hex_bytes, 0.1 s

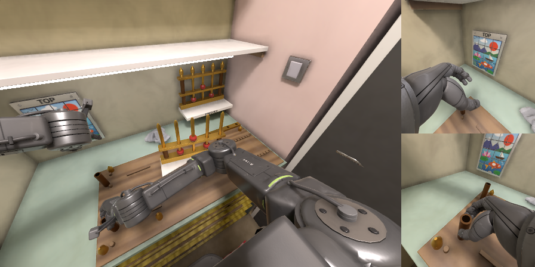R -305 510 134, -37 87 -34, -68 0 74, 27, tips 13 20 104, 20 59 105, 5 60 105, -8 34 55, -18 32 50. L -369 308 321, -2 79 62, 100 0 3, 43, tips 13 -11 105, 20 -67 106, 5 -67 105, -8 -34 55, -18 -33 50. Base. Camera 591, 0 67 74, 100 0 0

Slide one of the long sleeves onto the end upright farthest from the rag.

800800800800800800C398008117FE7FC80C7FC80080D7FC80080D80B800800800800800800800800800756800800800800800800800800800800800800800800800800800800
